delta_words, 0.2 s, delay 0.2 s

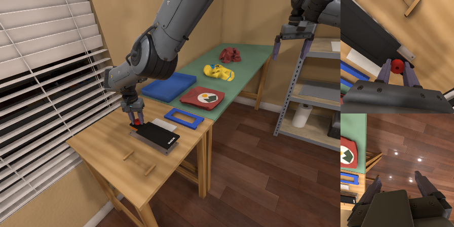R 471 278 711, 0 100 0, 97 0 -24, 94. L -226 493 646, 0 100 0, -99 0 14, 34. Base. Camera 575, -7 58 81, 99 12 0

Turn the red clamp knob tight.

R right 0 L right 1 down 1 away 1 cw 55 close 10 B500500500
